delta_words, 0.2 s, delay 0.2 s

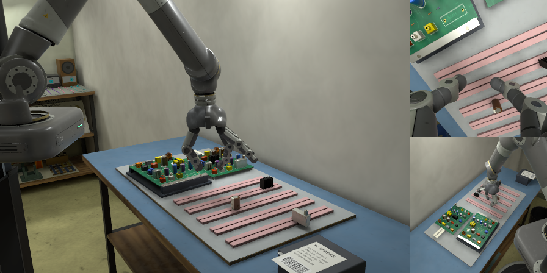R 0 390 1123, 3 100 1, 100 -3 6, 38, tips 0 -32 176, 30 124 158, 0 30 178, -30 124 157. Base. Camera 1301, -1 27 96, 100 3 0

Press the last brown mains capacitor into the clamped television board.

R right 49 down 3 near 80 cw 14t500500500i500500500m500500500r500500500 B500500500
